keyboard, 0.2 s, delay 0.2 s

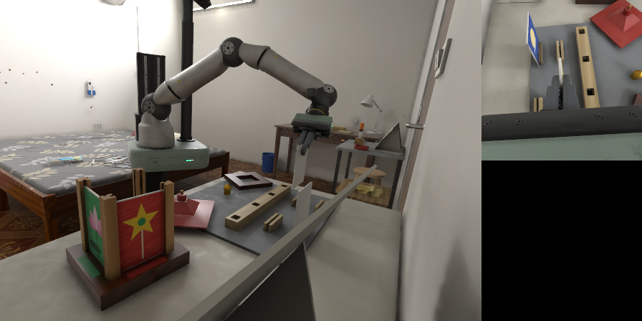R 184 137 707, -39 70 -60, -84 -1 54, 3. Base. Camera 320, 2 25 97, 100 -7 0

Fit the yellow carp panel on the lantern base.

> a37 r10 s24 e1 x3
